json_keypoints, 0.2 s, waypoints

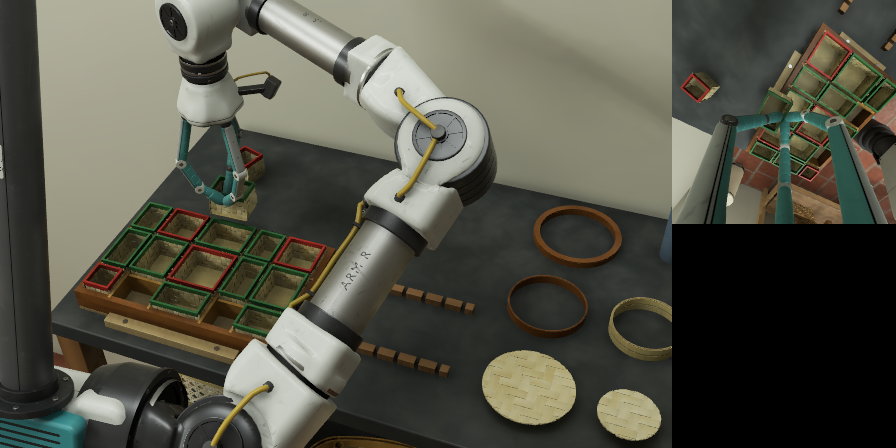R 539 -30 106, 0 0 -100, -100 7 0, 0, tips 0 -7 199, 5 4 199, -3 4 199. Base. Camera -355 -498 920, 71 24 -66, 29 -96 -4
{"arm": {"points": [539.0, -30.4, 226.0, 549.3, -30.9, 106.0, 529.4, -29.5, 105.9], "thumb": [0.0, -7.1, 198.9], "index": [4.8, 3.8, 198.9], "middle": [-3.5, 3.8, 198.8]}, "base": [0.0, 0.0, 0.000]}

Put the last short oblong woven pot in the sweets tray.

{"arm": {"points": [428.8, 25.2, 226.3, 443.3, 24.4, 106.3, 414.1, 26.3, 106.3], "thumb": [0.0, 7.0, 193.8], "index": [-11.0, -6.0, 191.6], "middle": [12.1, -7.3, 191.1]}, "base": [-0.1, 0.1, 0.000]}
